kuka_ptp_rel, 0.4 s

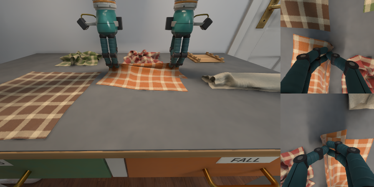R joints 95 49 -64 89 82 -92 -120, 547 -121 213, 0 0 -100, -100 0 0, 0, tips 0 -5 141, 12 6 144, -12 6 144. L joints 102 47 -74 88 -93 86 63, 544 95 213, 0 0 -100, 100 0 0, 0, tips 0 6 145, 12 -6 147, -12 -5 147. Torso joints 407. Base. Head 0 35. Camera 187 0 330, 82 0 -57, 0 -100 0

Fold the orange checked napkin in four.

R: PTP_REL {A1 -0.49, A2 -1.07, A3 -0.46, A4 -2.35, A5 -0.84, A6 0.96, A7 -1.44}
L: PTP_REL {A1 -0.55, A2 -1.18, A3 -0.40, A4 -2.50, A5 -0.63, A6 -0.79, A7 -1.46}
